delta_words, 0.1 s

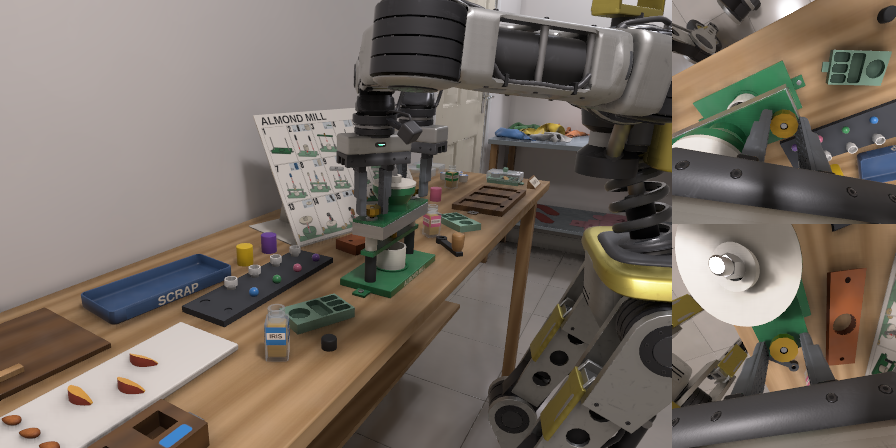R 147 227 929, 0 100 0, -78 0 62, 37. L 61 226 793, 0 100 0, -94 0 -35, 29. Base. Camera 1193, 0 31 95, 100 0 0

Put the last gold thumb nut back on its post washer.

R right 0 ccw 16 L down 1 ccw 1 close 10 B500500500
